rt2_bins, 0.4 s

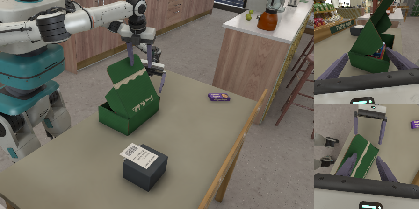R 514 109 1078, 3 28 -96, 99 11 7, 66. L 521 194 922, 18 -94 -29, -97 -22 11, 128. Base. Camera 870 -877 1543, -22 82 -54, 94 32 10

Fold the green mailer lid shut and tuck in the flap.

0 128 128 128 128 128 128 123 133 123 122 104 125 120 0 128 128 128
